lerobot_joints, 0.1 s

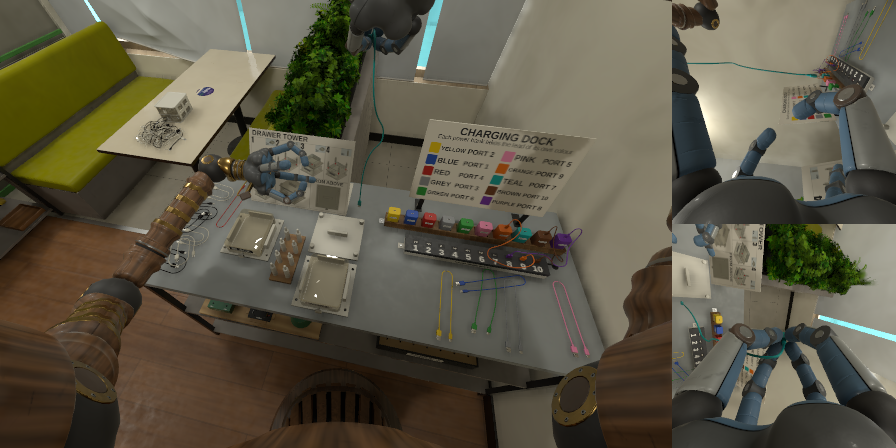R joints 40 109 -64 121 75 -95 126, 679 -69 692, 71 3 -70, 52 -70 49, 11, tips 0 -16 179, 16 0 179, 0 15 179, -15 0 180. L joints 55 46 -75 86 135 -76 -31, 664 81 357, -13 -99 4, -78 8 -62, 40, tips 0 29 162, 146 0 158, 0 -30 163, -144 0 159. Torso joints 510. Base. Head 0 54. Camera 111 1 885, 58 0 -81, 0 -100 0
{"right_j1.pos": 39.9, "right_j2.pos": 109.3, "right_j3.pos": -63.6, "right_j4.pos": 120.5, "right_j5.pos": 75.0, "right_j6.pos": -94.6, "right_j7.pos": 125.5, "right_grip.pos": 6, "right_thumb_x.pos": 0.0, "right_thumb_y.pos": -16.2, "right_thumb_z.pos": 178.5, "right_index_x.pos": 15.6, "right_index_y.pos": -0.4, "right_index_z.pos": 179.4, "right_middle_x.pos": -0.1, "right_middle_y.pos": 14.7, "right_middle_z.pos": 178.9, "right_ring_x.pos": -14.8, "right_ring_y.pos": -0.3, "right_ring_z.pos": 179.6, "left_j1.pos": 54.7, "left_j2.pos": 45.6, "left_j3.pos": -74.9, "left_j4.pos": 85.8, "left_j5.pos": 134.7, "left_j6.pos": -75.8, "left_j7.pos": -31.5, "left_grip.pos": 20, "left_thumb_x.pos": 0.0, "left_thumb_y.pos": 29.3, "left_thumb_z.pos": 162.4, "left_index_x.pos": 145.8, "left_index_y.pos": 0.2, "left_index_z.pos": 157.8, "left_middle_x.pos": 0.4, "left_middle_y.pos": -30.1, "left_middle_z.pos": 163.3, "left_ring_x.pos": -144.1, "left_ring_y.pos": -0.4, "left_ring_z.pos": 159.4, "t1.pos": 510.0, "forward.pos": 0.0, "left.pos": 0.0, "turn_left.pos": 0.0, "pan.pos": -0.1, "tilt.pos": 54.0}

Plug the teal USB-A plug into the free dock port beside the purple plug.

{"right_j1.pos": 39.8, "right_j2.pos": 109.3, "right_j3.pos": -63.7, "right_j4.pos": 120.5, "right_j5.pos": 75.0, "right_j6.pos": -94.6, "right_j7.pos": 125.4, "right_grip.pos": 0, "right_thumb_x.pos": 0.0, "right_thumb_y.pos": -11.4, "right_thumb_z.pos": 175.9, "right_index_x.pos": 9.6, "right_index_y.pos": -2.1, "right_index_z.pos": 176.4, "right_middle_x.pos": -1.9, "right_middle_y.pos": 9.8, "right_middle_z.pos": 176.5, "right_ring_x.pos": -7.3, "right_ring_y.pos": 0.2, "right_ring_z.pos": 175.8, "left_j1.pos": 57.6, "left_j2.pos": 41.0, "left_j3.pos": -79.4, "left_j4.pos": 85.6, "left_j5.pos": 136.4, "left_j6.pos": -73.4, "left_j7.pos": -22.4, "left_grip.pos": 21, "left_thumb_x.pos": 0.0, "left_thumb_y.pos": 29.4, "left_thumb_z.pos": 162.5, "left_index_x.pos": 145.7, "left_index_y.pos": 0.3, "left_index_z.pos": 157.9, "left_middle_x.pos": 0.4, "left_middle_y.pos": -30.2, "left_middle_z.pos": 163.2, "left_ring_x.pos": -145.9, "left_ring_y.pos": -0.4, "left_ring_z.pos": 157.8, "t1.pos": 510.2, "forward.pos": -0.1, "left.pos": -0.1, "turn_left.pos": 0.0, "pan.pos": -0.1, "tilt.pos": 54.0}
